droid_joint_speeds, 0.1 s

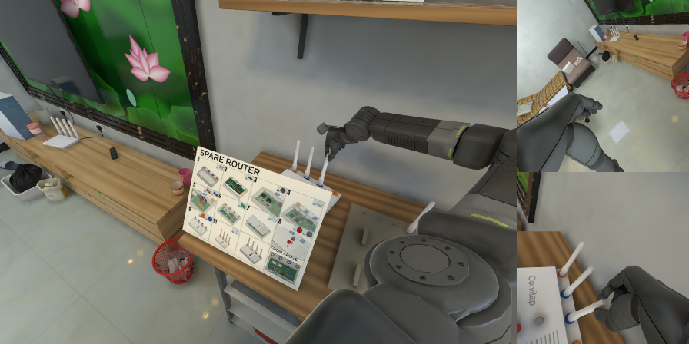R joints 61 100 -74 95 66 -45 47, 376 -649 180, 3 -1 -100, 80 -60 3, 0, tips 14 36 124, 18 57 126, 6 45 70, -10 42 62, -22 40 57. L joints 55 111 -19 125 101 -81 36, 295 417 426, 0 0 -100, -98 -17 0, 96, tips 15 12 123, 21 -106 124, 4 -106 125, -13 -107 122, -28 -104 102. Torso joints 319. Base. Head -39 40. Camera 66 -55 639, 58 -48 -66, -63 -77 1

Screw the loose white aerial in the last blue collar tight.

[0.00, 0.00, 0.00, 0.00, 0.00, 0.00, 0.00, 1.00, -0.006, -0.075, 0.019, -0.020, 0.072, 0.024, 0.000, 0.000, 0.000, 0.000, 0.000, 0.000, 0.000, 0.000, 0.000, 0.00, 0.00, 0.00, 0.00, 0.00, 0.00, 0.00, 0.00, 0.000, 0.000, 0.000, 0.000, 0.000, 0.000, 0.000, 0.000, 0.000, 0.000, 0.000, 0.000, 0.000, 0.000, 0.000, 0.000, 0.000, 0.000, 0.00, 0.00, 0.00]
